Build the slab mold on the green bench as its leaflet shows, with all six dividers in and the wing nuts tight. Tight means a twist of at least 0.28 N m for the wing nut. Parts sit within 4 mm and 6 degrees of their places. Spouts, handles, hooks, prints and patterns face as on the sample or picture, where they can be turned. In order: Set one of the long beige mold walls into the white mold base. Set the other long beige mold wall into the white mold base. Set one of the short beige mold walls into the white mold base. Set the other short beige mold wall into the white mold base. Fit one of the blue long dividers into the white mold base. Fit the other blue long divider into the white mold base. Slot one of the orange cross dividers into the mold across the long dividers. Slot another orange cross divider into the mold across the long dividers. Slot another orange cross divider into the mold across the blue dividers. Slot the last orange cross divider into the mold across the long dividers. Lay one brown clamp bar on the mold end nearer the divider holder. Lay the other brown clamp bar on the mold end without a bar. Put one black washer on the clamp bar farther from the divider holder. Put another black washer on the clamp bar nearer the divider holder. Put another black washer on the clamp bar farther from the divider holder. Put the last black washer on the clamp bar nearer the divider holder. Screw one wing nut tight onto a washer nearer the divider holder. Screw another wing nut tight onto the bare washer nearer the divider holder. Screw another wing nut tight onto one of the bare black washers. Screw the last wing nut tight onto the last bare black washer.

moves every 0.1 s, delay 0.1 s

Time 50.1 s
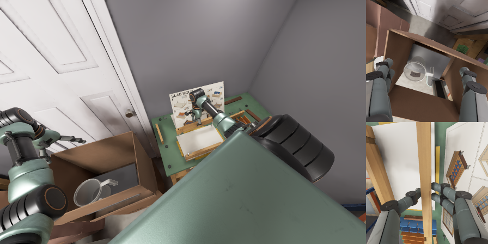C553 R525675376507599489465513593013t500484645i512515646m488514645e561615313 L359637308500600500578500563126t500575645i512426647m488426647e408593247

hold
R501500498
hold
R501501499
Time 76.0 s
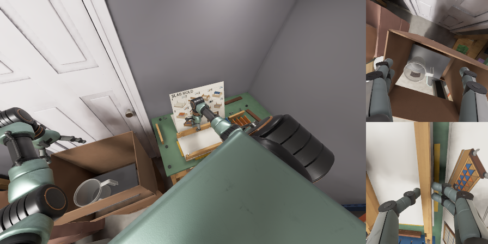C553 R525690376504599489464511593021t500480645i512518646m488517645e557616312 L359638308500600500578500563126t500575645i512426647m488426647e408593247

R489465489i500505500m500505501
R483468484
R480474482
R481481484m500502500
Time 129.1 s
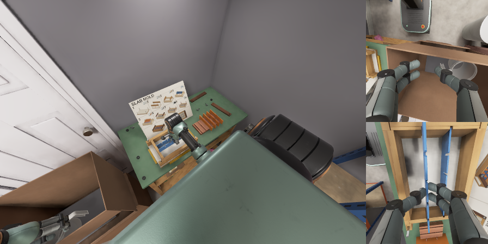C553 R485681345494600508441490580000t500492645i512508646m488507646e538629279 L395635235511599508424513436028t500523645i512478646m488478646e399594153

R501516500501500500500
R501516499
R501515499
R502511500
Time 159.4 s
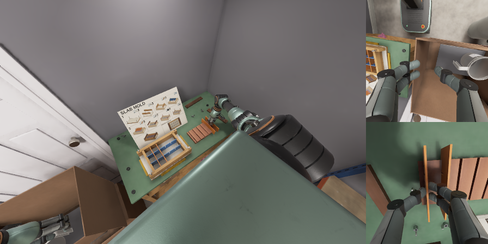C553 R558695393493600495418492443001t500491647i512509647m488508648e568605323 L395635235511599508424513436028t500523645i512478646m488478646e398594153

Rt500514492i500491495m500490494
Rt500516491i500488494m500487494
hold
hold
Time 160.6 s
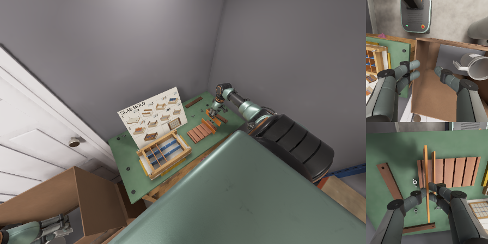C553 R555671391493600496418492443000t500493645i512508647m488508647e584598319 L395635235510599508424513436028t500523645i512478646m488478646e398594153

R455493469
R454497468
R454499467
R454500468500499501500
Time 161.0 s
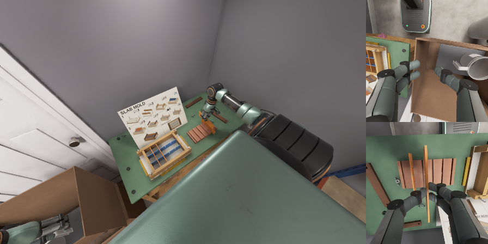C553 R539667379494600495419492443000t500493645i512508647m488508647e585602315 L395635235510599508424513436028t500523645i512478646m488478646e398594153

R454500468
R454500468
R455499468499500501500
R455499468
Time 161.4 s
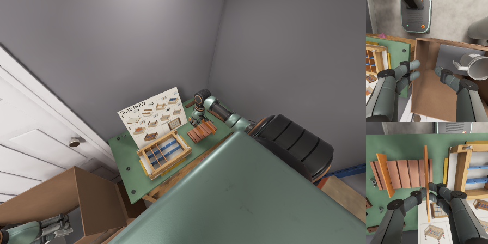C553 R520667366493600495419492442000t500493645i512508647m488508647e575613308 L395635235510599508424513436028t500523645i512478646m488478646e398594153

R455500468
R454500468500499500500
R455500468
R455499468
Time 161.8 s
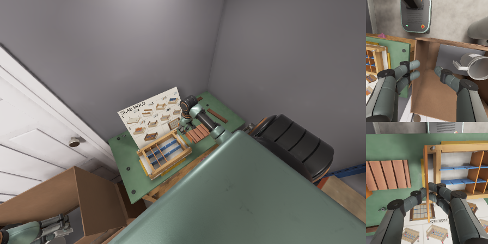C553 R501667353493600494419491442000t500493645i512508647m488508647e557624298 L395635235510599508424513436028t500523645i512478646m488478646e399594153

R455499468
R456502469500499500500
R463511474
R470519479
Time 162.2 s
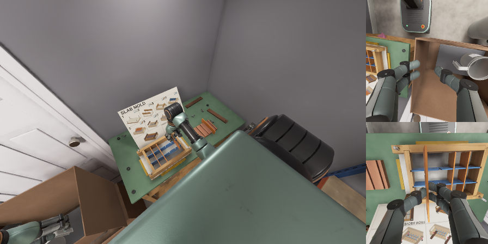C553 R482668341493600494420491441000t500493645i512508647m488508647e536628285 L395635235511599508424513436028t500523645i512478646m488478646e399594153

R484522488
R495520495500500501500
R501512499
R503505500
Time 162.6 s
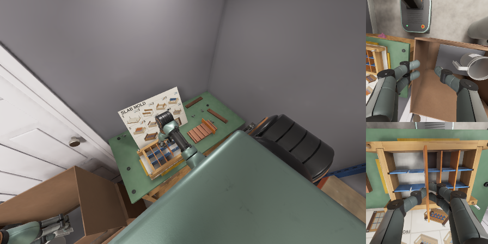C553 R474676335493600494420491441000t500493645i512508647m488508647e528628277 L395635235511599508424514436028t500523645i512478646m488478646e399594154

R502500500
hold
hold
R501501499
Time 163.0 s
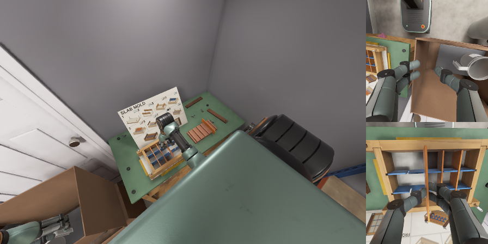C553 R473677335492600494420490441000t500493645i512508647m488508647e528628277 L395635235511599508424513436028t500523645i512478646m488478646e399594153

R501503499t500514493i500487494m500487494
R501504499
R501504500
R501504500
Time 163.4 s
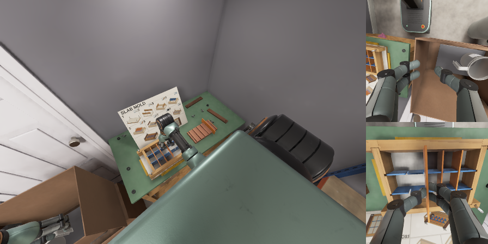C553 R473679335492600494420490441000t500493645i512508646m488508647e528628277 L395635235511599508424513436028t500523645i512478646m488478646e399594153

R501504500
hold
hold
hold
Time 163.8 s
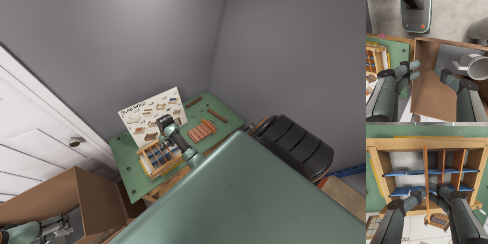C553 R473680335492600494420490441000t500493645i512508646m488508647e528628277 L395635235511599508424513436028t500523645i512478646m488478646e399594153

hold
hold
R502499501
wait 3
R501504500
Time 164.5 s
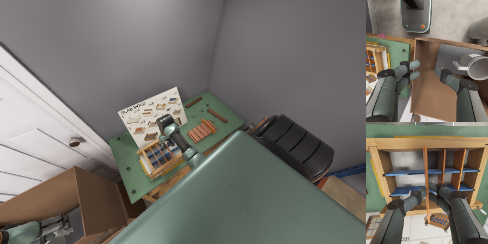C553 R473680335492600494420490441000t500493645i512508646m488508647e528628277 L395635235511599508424513436028t500523645i512478646m488478646e399594153

R501509500
R502512499499500501500
R502512499
R502513500
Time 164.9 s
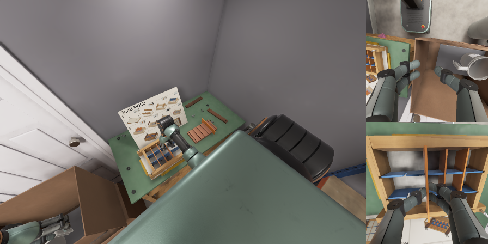C553 R474684335492599493420489441000t500493645i512508646m488508647e529628277 L395635235511599508424513436028t500523645i512478646m488478646e399594153

R501512500
R501511500
R501510500
R501509500
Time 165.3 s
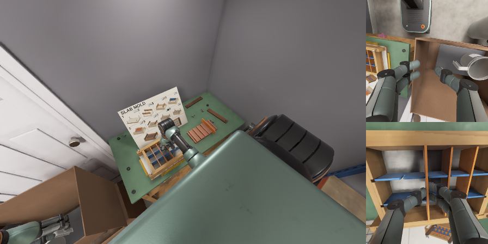C553 R474689335492599493420489441000t500493645i512508646m488508647e529628278 L395635235511599508424513436028t500523645i512478646m488478646e399594153

R501507500
R501504500
hold
hold
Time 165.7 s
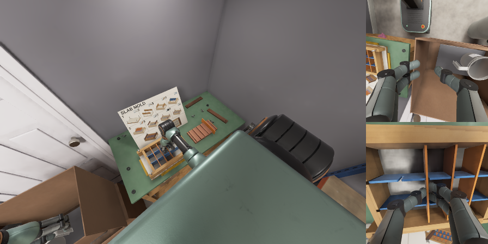C553 R473692335492599493420489441000t500493645i512508646m488508647e529628278 L395635235511599508424513436028t500523645i512478646m488478646e399594153

R502499499t500511496i500490496m500490496
R502498499t500504499i500496499m500497499
Rt500499500i500501500m500501500
R501496500t500498499i500502500m500502500
R501486500t500497499i500503499m500503499
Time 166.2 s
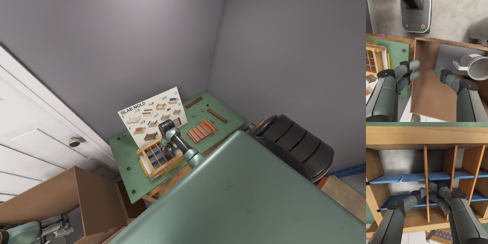C553 R474692335492599493420489441001t500491646i512509647m488509647e530628278 L395635235511599508424513436028t500523645i512478646m488478646e399594153

R503475502t500496499i500504499m500504499
R515471509t500493500i500506500m500506500
R529475518t500495500i500504500
R541485526500501500500
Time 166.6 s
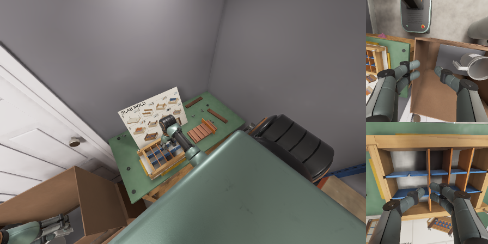C553 R477683338492599494420489441011t500485645i512514646m488514646e532629279 L395635235511599508424514436028t500523645i512478646m488478646e399594154

R547495531i500501500m500501500
R550500533
R549501533500500499500
R548501532
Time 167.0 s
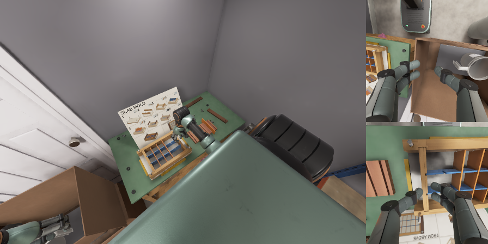C553 R495680350492599494420489441014t500484645i512515646m488515647e548627290 L395635235511599508424513436028t500523645i512478646m488478646e398594153

R548501531501501500500
R549500531501501500500
R548500531
R549501532
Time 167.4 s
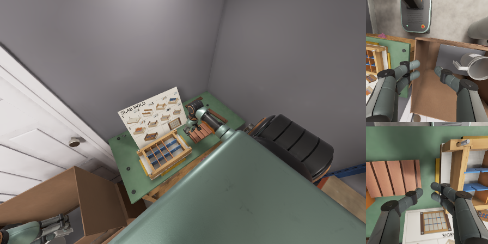C553 R515681363492600494419490442015t500484645i512515646m488515647e565620301 L395635235511599508424513436028t500523645i512478646m488478646e399594153

R549501532
R549501532
R547500531501501500500
R547500530
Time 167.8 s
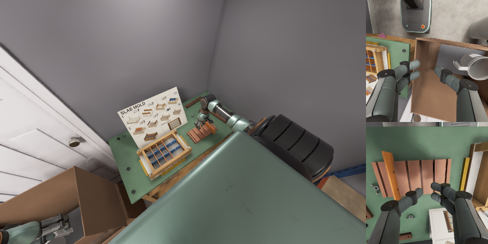C553 R535682376492600494419490442015t500484645i512515646m488515647e576611310 L395635235511599508424513436028t500523645i512478646m488478646e398594153

R541501527
R529505519
R517508510500500499500
R507507503
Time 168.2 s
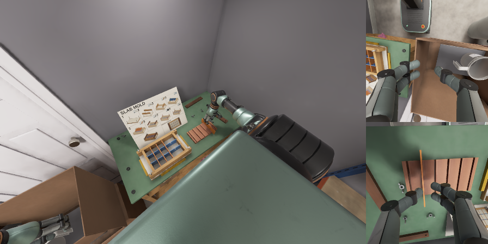C553 R550683386492600495419490443015t500484645i512515646m488515647e578605316 L395635235510599508424513436028t500523645i512478646m488478646e398594153

hold
hold
hold
hold
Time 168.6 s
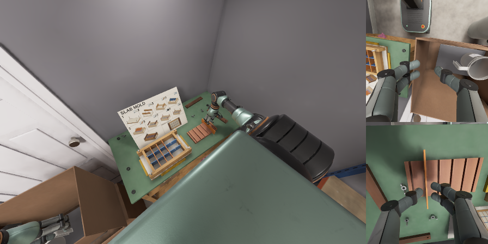C553 R551685387493600495419491443015t500484645i512515646m488515647e577605317 L395635235511599508424513436028t500523645i512478646m488478646e399594153

hold
hold
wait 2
R500506498
R500513498
